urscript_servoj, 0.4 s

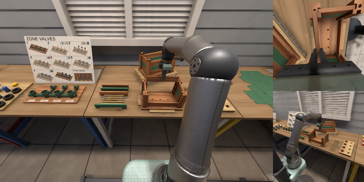R joints 14 27 15 82 -7 72 -88, 595 -33 1007, 0 0 -100, -100 1 0, 10. Torso joints 432. Base. Camera 14 151 1446, 71 1 -71, 1 -100 0
servoj([0.2418, 0.4715, 0.2650, 1.4252, -0.1274, 1.2635, -1.5281])
rq_move(232)
set_torso([0.432])
set_base([0.000, 0.000, 0.0000])

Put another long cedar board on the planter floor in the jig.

servoj([0.2416, 0.4880, 0.2620, 1.4710, -0.1329, 1.2008, -1.5230])
rq_move(255)
